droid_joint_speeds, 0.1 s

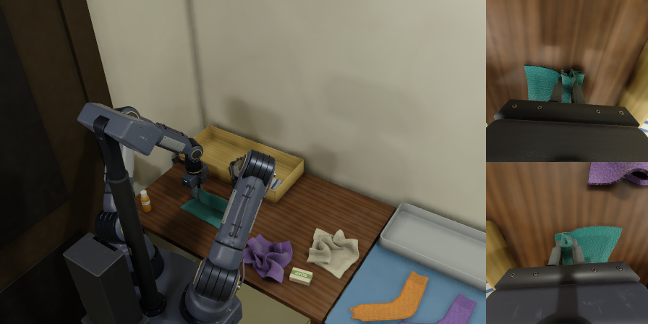R joints -21 53 8 90 -32 51 -41, 476 2 27, 0 0 -100, -100 0 0, 16. L joints 7 38 6 100 -34 46 -67, 478 228 27, 0 0 -100, 100 0 0, 14. Torso joints 493. Base. Camera -607 -828 1376, 62 47 -63, 57 -82 -5

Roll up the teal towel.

[0.01, 0.00, 0.01, -0.01, 0.01, 0.00, -0.02, 0.93, 0.00, 0.00, 0.00, 0.00, 0.00, 0.00, 0.00, 0.94, 0.000, 0.000, 0.000, 0.00]
